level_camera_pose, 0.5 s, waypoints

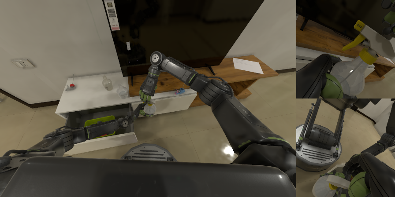R 15 494 343, 0 100 -1, -47 0 -88, 42, tips 15 18 124, 21 75 125, 4 76 125, -13 76 122, -27 77 110. L 22 648 346, 94 34 9, 10 -1 -99, 68, tips 14 -5 124, 21 -88 125, 4 -88 125, -13 -87 122, -28 -89 109. Base. Camera 1139, 0 82 57, 100 0 0
R504624336500600499453500412042t500500500i500500500m500500500r500500500l500500500 L505662337594534509510499401068t500500500i500500500m500500500r500500500l500500500 B500500500

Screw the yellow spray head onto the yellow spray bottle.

R504631336500600499476499403042 L505662337594534509510499401053t502475498i500513500m500507499r500503500
